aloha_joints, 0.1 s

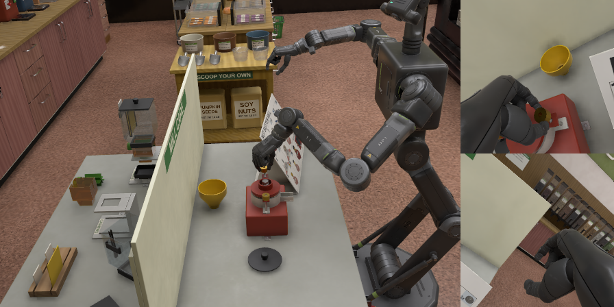R joints 98 94 -95 124 48 -36 48, 467 -385 361, 50 5 -87, 86 7 50, 22, tips 15 21 124, 15 73 125, 7 43 74, -10 40 66, -22 39 60. L joints 46 27 -44 102 20 -96 55, 528 164 187, -1 0 -100, -97 -25 1, 10, tips 16 -29 124, 16 -62 125, 7 -45 63, -10 -43 56, -22 -42 51. Torso joints 384. Base. Camera 538 1673 1133, 6 -86 -50, -100 -3 -7
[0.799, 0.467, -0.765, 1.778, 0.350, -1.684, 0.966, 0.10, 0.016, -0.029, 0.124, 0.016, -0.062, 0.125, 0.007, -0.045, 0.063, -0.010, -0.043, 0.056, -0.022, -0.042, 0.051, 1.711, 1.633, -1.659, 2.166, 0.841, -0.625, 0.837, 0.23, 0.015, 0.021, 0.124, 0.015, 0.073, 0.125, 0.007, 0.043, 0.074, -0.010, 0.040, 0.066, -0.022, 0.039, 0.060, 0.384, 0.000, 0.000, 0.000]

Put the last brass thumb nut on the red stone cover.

[0.799, 0.468, -0.764, 1.780, 0.350, -1.685, 0.966, 0.00, 0.018, -0.047, 0.119, 0.018, -0.045, 0.119, 0.007, -0.045, 0.063, -0.011, -0.044, 0.055, -0.021, -0.041, 0.052, 1.712, 1.632, -1.659, 2.166, 0.840, -0.627, 0.838, 0.23, 0.015, 0.021, 0.124, 0.015, 0.073, 0.125, 0.006, 0.043, 0.075, -0.010, 0.040, 0.065, -0.021, 0.039, 0.060, 0.384, 0.000, 0.000, 0.000]
